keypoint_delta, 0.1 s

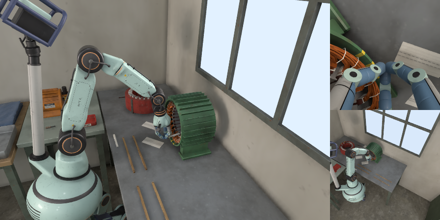R 18 738 1006, 18 98 7, -76 9 65, 0, tips 0 -7 147, 7 4 147, -6 4 148. Base. Camera 810, 1 50 87, 100 -2 0

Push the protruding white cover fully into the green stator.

R509498504517496501511499507t500508496i491495495m510494494 B500500500
